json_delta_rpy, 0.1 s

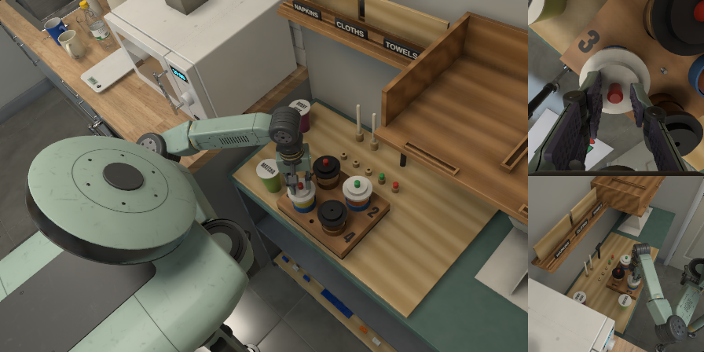R 526 82 156, 0 0 -100, 71 -70 0, 30. Base. Camera 153 -484 1128, 27 55 -79, 72 -66 -21

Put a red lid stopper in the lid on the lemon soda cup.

{"arm": {"position": {"x": 2.9, "y": -1.1, "z": 9.8}, "rotation": {"roll": -0.1, "pitch": 0.0, "yaw": 0.3}}}
